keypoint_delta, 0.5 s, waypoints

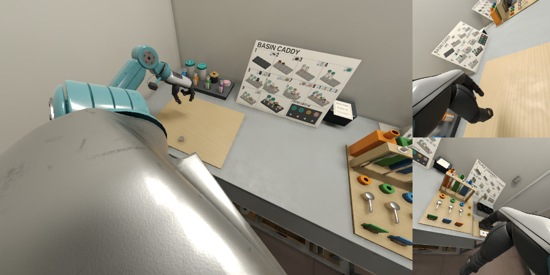R 547 276 -173, 0 100 0, 83 0 56, 96, tips 15 -12 123, 21 106 124, 4 106 125. L -95 415 490, 0 100 1, -95 0 -32, 21, tips 15 -22 124, 15 -72 125, 6 -43 74. Base. Camera 538, 0 82 57, 100 0 0

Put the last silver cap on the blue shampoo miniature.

R500500500 L482564364503499515498499481t500500500i500500500m500500499 B500500500
